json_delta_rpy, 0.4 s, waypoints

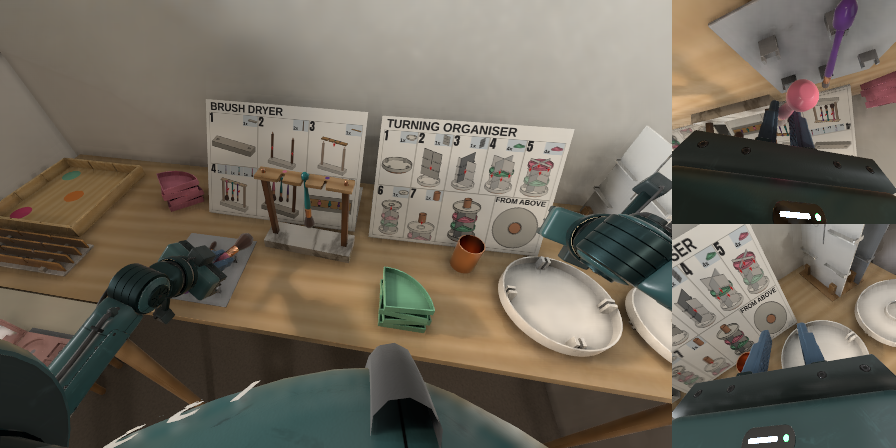R 513 -329 212, 75 -33 -57, -41 -91 -2, 37. L 451 323 67, 77 -9 -63, 39 85 36, 16. Base. Head 10 46. Camera 109 13 576, 69 12 -72, 17 -99 0

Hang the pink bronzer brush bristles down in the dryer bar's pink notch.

{"right": {"position": {"x": 0.1, "y": 0.1, "z": -0.1}}, "left": {"position": {"x": 2.1, "y": -4.9, "z": 4.9}, "rotation": {"roll": 12.3, "pitch": 0.7, "yaw": -12.9}, "grip": 0.00}, "base": {"forward": 0.1, "left": 0.1, "turn_left": 0.0}, "head": {"pan": -0.2, "tilt": -0.1}}
